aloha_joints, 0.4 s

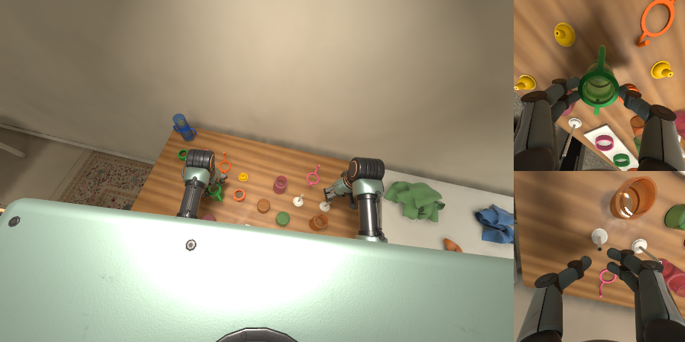R joints -6 6 104 6 -97 -101, 384 -265 140, 0 0 -100, -22 98 0, 22, tips 0 -20 145, 12 19 147, -12 18 147. L joints -8 -5 100 -7 -92 131, 370 217 107, -1 3 -100, 67 -74 -3, 53, tips 0 35 145, 12 -35 146, -12 -35 146. Torso joints 930. Base. Camera 113 6 874, 42 5 -91, 12 -99 0
[-0.141, -0.091, 1.737, -0.119, -1.605, 2.293, 0.42, 0.000, 0.035, 0.145, 0.012, -0.035, 0.146, -0.012, -0.035, 0.146, -0.106, 0.102, 1.807, 0.105, -1.701, -1.769, 0.17, 0.000, -0.020, 0.145, 0.012, 0.019, 0.147, -0.012, 0.018, 0.147, 0.930, 0.000, 0.000, 0.000]

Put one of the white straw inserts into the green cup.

[-0.137, -0.085, 1.697, -0.114, -1.570, 2.299, 0.30, 0.000, 0.021, 0.143, 0.012, -0.024, 0.144, -0.012, -0.024, 0.144, -0.106, 0.102, 1.806, 0.105, -1.701, -1.769, 0.17, 0.000, -0.020, 0.145, 0.012, 0.019, 0.147, -0.012, 0.019, 0.147, 0.930, 0.000, 0.000, 0.000]
